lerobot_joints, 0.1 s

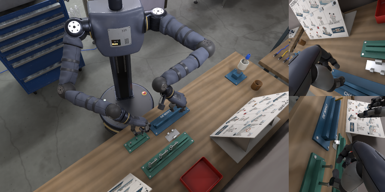R joints 51 22 -58 86 67 -50 -62, 602 27 62, 53 15 -84, -15 99 8, 7, tips 18 31 106, 18 62 108, 6 44 74, -10 41 66, -22 39 60. L joints 90 35 -97 101 62 -111 131, 540 224 134, -3 2 -100, -36 -93 -1, 12, tips 15 -27 124, 15 -64 125, 6 -43 74, -10 -40 66, -21 -39 59. Torso joints 688. Camera 1023 -75 1051, -55 14 -82, 22 98 1
{"right_j1.pos": 51.3, "right_j2.pos": 21.8, "right_j3.pos": -58.0, "right_j4.pos": 86.3, "right_j5.pos": 67.5, "right_j6.pos": -50.3, "right_j7.pos": -62.0, "right_grip.pos": 7, "right_thumb_x.pos": 17.7, "right_thumb_y.pos": 31.1, "right_thumb_z.pos": 106.4, "right_index_x.pos": 18.2, "right_index_y.pos": 62.3, "right_index_z.pos": 108.1, "right_middle_x.pos": 6.2, "right_middle_y.pos": 43.7, "right_middle_z.pos": 73.9, "right_ring_x.pos": -9.8, "right_ring_y.pos": 40.5, "right_ring_z.pos": 66.2, "right_little_x.pos": -21.7, "right_little_y.pos": 38.7, "right_little_z.pos": 59.7, "left_j1.pos": 89.9, "left_j2.pos": 35.4, "left_j3.pos": -96.9, "left_j4.pos": 101.3, "left_j5.pos": 62.4, "left_j6.pos": -110.9, "left_j7.pos": 131.2, "left_grip.pos": 12, "left_thumb_x.pos": 15.1, "left_thumb_y.pos": -27.0, "left_thumb_z.pos": 124.5, "left_index_x.pos": 15.3, "left_index_y.pos": -63.9, "left_index_z.pos": 125.3, "left_middle_x.pos": 6.1, "left_middle_y.pos": -43.4, "left_middle_z.pos": 74.0, "left_ring_x.pos": -9.6, "left_ring_y.pos": -40.0, "left_ring_z.pos": 65.7, "left_little_x.pos": -21.5, "left_little_y.pos": -39.3, "left_little_z.pos": 59.4, "t1.pos": 688.2}

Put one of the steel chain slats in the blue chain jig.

{"right_j1.pos": 51.2, "right_j2.pos": 21.8, "right_j3.pos": -58.6, "right_j4.pos": 85.8, "right_j5.pos": 67.8, "right_j6.pos": -49.5, "right_j7.pos": -62.4, "right_grip.pos": 8, "right_thumb_x.pos": 17.7, "right_thumb_y.pos": 31.0, "right_thumb_z.pos": 106.4, "right_index_x.pos": 18.0, "right_index_y.pos": 62.1, "right_index_z.pos": 108.3, "right_middle_x.pos": 5.5, "right_middle_y.pos": 43.8, "right_middle_z.pos": 74.2, "right_ring_x.pos": -9.8, "right_ring_y.pos": 40.6, "right_ring_z.pos": 66.3, "right_little_x.pos": -21.5, "right_little_y.pos": 38.7, "right_little_z.pos": 59.7, "left_j1.pos": 92.0, "left_j2.pos": 29.3, "left_j3.pos": -101.1, "left_j4.pos": 91.6, "left_j5.pos": 69.3, "left_j6.pos": -110.6, "left_j7.pos": 138.1, "left_grip.pos": 8, "left_thumb_x.pos": 15.1, "left_thumb_y.pos": -31.0, "left_thumb_z.pos": 123.5, "left_index_x.pos": 15.3, "left_index_y.pos": -59.9, "left_index_z.pos": 124.3, "left_middle_x.pos": 6.1, "left_middle_y.pos": -44.4, "left_middle_z.pos": 74.0, "left_ring_x.pos": -9.6, "left_ring_y.pos": -39.9, "left_ring_z.pos": 65.7, "left_little_x.pos": -21.4, "left_little_y.pos": -39.3, "left_little_z.pos": 59.3, "t1.pos": 692.6}
